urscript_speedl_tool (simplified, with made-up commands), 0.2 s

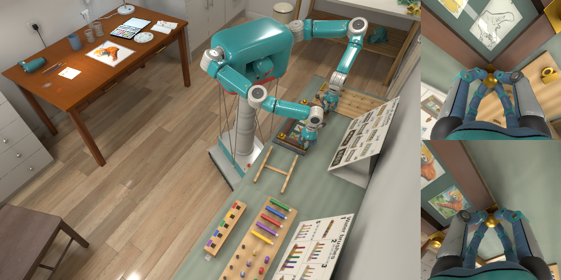R 458 1190 952, -1 100 -1, -29 -1 -96, 18, tips 0 -15 122, 16 0 123, 0 16 123, -15 0 123. L 641 1190 1219, 0 100 0, -81 0 58, 18, tips 0 15 123, 17 0 123, 0 -16 123, -15 0 123. Base. Camera 1246, -3 77 64, 100 4 0

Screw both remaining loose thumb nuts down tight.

right: speedl(in_tool([0.001, 0.002, 0.000, -0.01, 0.01, 2.24]), a=5)
right: rq_move(249)
right: set_thumb([0.000, 0.000, 0.000])
right: set_index([0.000, 0.000, 0.000])
right: set_middle([0.000, 0.000, 0.000])
right: set_ring([0.000, 0.000, 0.000])
left: speedl(in_tool([0.001, -0.002, 0.000, 0.00, -0.01, 2.21]), a=5)
left: rq_move(248)
left: set_thumb([0.000, 0.000, 0.000])
left: set_index([0.000, 0.000, 0.000])
left: set_middle([0.000, 0.000, 0.000])
left: set_ring([0.000, 0.000, 0.000])
set_base([0.000, 0.000, 0.00])
